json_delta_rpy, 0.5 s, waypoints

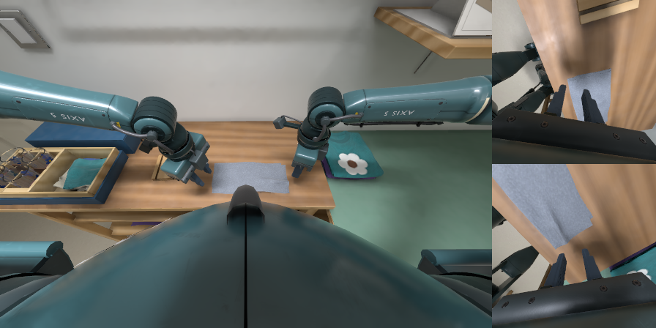R 378 -153 73, 1 0 -100, 93 -38 1, 31. L 346 119 83, 6 -18 -98, 91 -39 12, 31. Base. Head 0 54. Camera 102 0 475, 59 0 -81, 0 -100 0

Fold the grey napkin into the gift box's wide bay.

{"right": {"position": {"x": 31.9, "y": 2.4, "z": 3.6}, "rotation": {"roll": -4.7, "pitch": 4.1, "yaw": -32.4}, "grip": 0.31}, "left": {"position": {"x": 4.9, "y": -1.0, "z": 12.7}, "rotation": {"roll": 9.6, "pitch": -4.0, "yaw": -31.0}, "grip": 0.31}, "base": {"forward": 0.0, "left": -0.1, "turn_left": 0.0}}
